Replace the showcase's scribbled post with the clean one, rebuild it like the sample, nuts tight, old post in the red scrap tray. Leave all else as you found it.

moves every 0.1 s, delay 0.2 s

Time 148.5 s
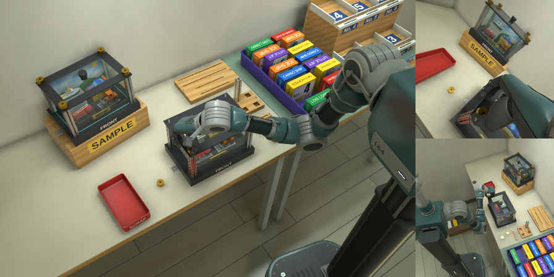C550 R488735440500600499421501562039t519517625i524571625m506571625r490540566l478539559e584720440

R491499471
R478499469e474500487
R476500469
R479500488i500495500
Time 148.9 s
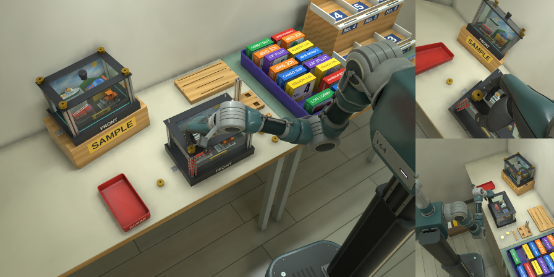C550 R491735435500600499422500562037t515522624i523577626m506572625r490540566l478539559e583721436

R485499513i500499500m500496500e487498500
R503499534m500499500e507499510
R522499539e524500518
R528499525
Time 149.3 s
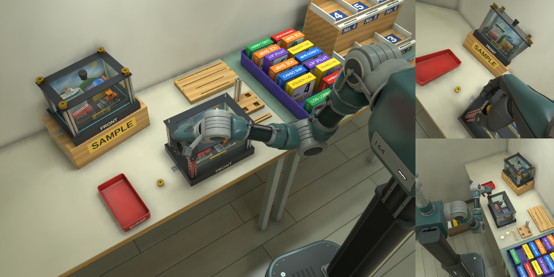C550 R483735433500600499421501562034t515522624i523571625m506572625r490540566l478539559e578720435

R522499509
R511500497
R504500496
hold
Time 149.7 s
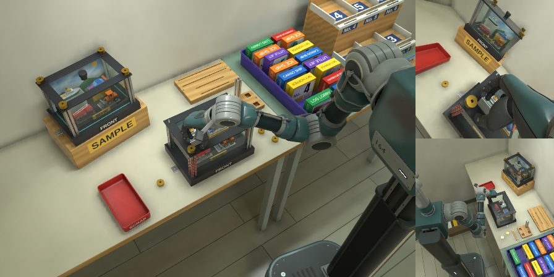C550 R492735442500600499421501562035t515522624i524571625m506572625r490540566l478539559e587720439

hold
R507500497501500500500
R511501492
R501501482
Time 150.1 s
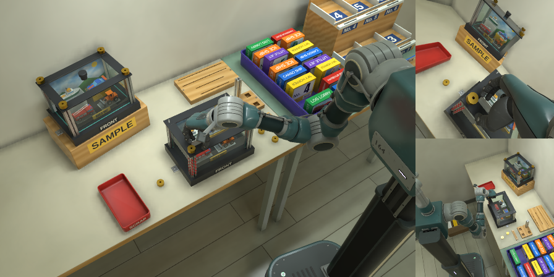C550 R492735441500600499421500562034t515522624i524571625m506572625r490540566l478539559e588720439

R487500474
R478500470e474499492
R477500470e473498494
R480500490
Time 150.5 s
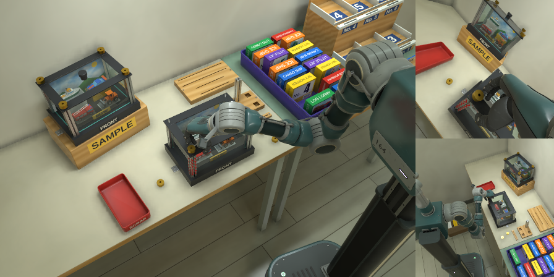C550 R491736434500600500422500562037t515522624i523577626m506572625r490540566l478539559e583721435

R485499514m500497500
R503498534m500499500
R522499538
R534499521t500501500
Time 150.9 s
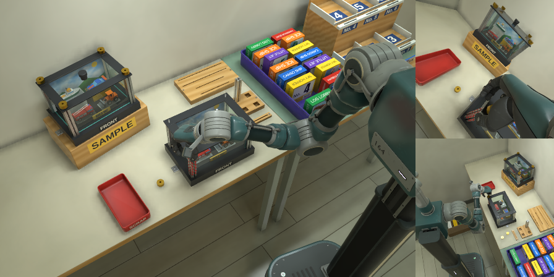C550 R483736433500600500421500562035t515522624i524572625m506572625r490540566l478539559e578720437

R531499500t499505499
R511500480t500501500
R490500471
R478500470
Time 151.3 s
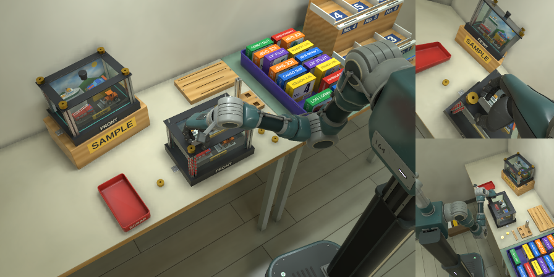C550 R494736440500600500421500562034t515522624i524572625m506571625r490540566l478539559e588721439

R477500472
R480500490i500496500e478497497
R485499514i500499500
R503499534
